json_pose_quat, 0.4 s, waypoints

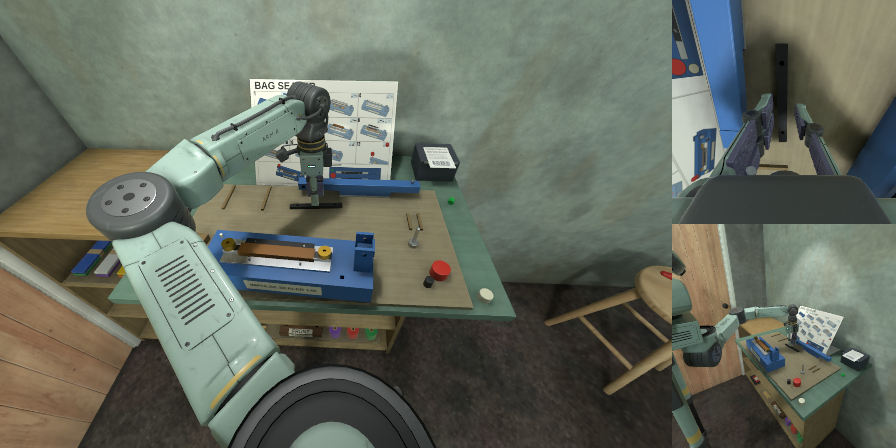R 783 35 58, -1 0 -100, -100 1 1, 27. Base. Camera 236 -3 520, 69 -2 -73, -4 -100 0
{"arm": {"position": [0.783, 0.035, 0.058], "rotation": [0.002, 0.704, -0.711, -0.004], "gripper": 0.027}, "base": [0.000, 0.000, 0.000]}

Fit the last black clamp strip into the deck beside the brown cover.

{"arm": {"position": [0.785, 0.034, 0.036], "rotation": [0.000, 0.707, -0.707, -0.002]}}
